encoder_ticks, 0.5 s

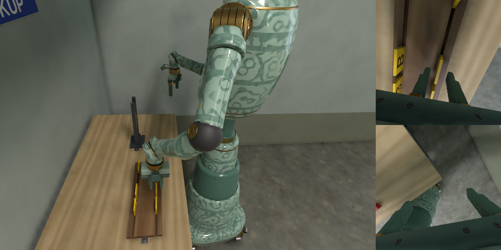R joints 7 -2 12 92 135 121 127, 373 -293 946, 0 0 -100, 0 -100 0, 110. L joints -5 46 -41 86 53 -63 -19, 222 360 822, 0 0 -100, -92 -40 0, 33. Torso joints 568. Base. Camera -42 914 1574, 20 -79 -58, -96 -28 5
2133,2024,2180,3091,3585,3426,3490,110,1995,2576,1577,3028,2654,1329,1831,33,568,0,0,2048

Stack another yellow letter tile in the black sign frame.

2133,2024,2180,3090,3585,3425,3490,110,2006,2551,1569,2981,2640,1356,1807,33,568,0,0,2048
